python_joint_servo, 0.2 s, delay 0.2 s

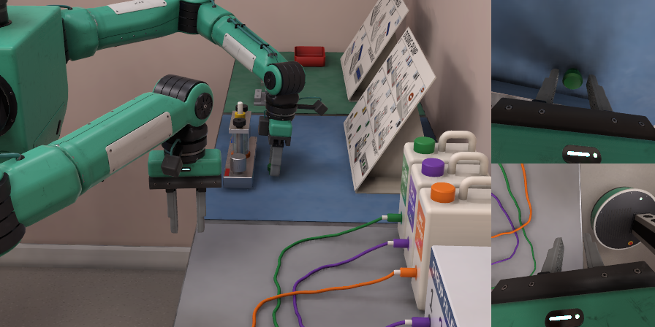R joints 98 69 -88 126 -82 95 -38, 449 -317 156, 0 1 -100, -100 -9 0, 31. L joints 93 43 -105 98 95 -80 -122, 586 225 21, -10 0 -100, 7 -100 0, 44. Torso joints 644. Base. Camera 589 -1461 760, -4 92 -40, 100 4 0
right.servo_j([1.707, 1.211, -1.531, 2.201, -1.431, 1.664, -0.661])
right.gripper.move(0.031)
left.servo_j([1.627, 0.748, -1.833, 1.707, 1.661, -1.396, -2.138])
left.gripper.move(0.044)
torso.move(0.644)
base.move(0.000, 0.000, 0.000)

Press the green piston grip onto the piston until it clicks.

left.servo_j([1.626, 0.748, -1.833, 1.706, 1.660, -1.396, -2.138])
left.gripper.move(0.017)
